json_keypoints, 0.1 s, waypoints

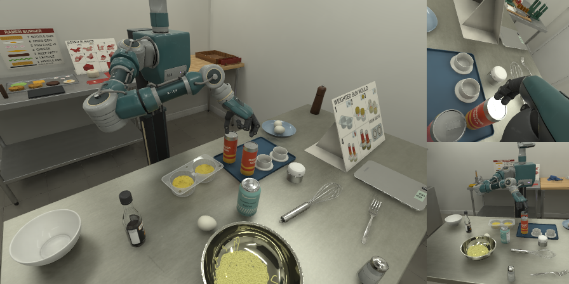R 542 -79 181, 0 0 -100, 83 56 0, 71, tips 15 4 124, 24 90 125, 7 90 125, -10 40 66, -22 39 60. Base. Camera 887 -652 568, -52 65 -55, 77 64 3
{"arm": {"points": [542.6, -79.1, 301.4, 504.7, -104.5, 181.5, 579.5, -53.4, 181.3], "thumb": [15.3, 4.4, 124.5], "index": [23.7, 90.1, 125.5], "middle": [6.7, 89.8, 125.2], "ring": [-9.9, 40.2, 66.3], "little": [-21.5, 38.8, 59.6]}, "base": [0.0, 0.0, 0.000]}

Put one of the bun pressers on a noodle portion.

{"arm": {"points": [584.6, -17.0, 297.2, 546.5, -42.9, 177.1, 623.0, 9.3, 177.3], "thumb": [15.4, 2.8, 124.4], "index": [23.7, 91.0, 125.4], "middle": [6.7, 90.6, 125.2], "ring": [-10.0, 40.3, 66.7], "little": [-21.3, 38.9, 60.0]}, "base": [-0.2, 0.0, -0.001]}
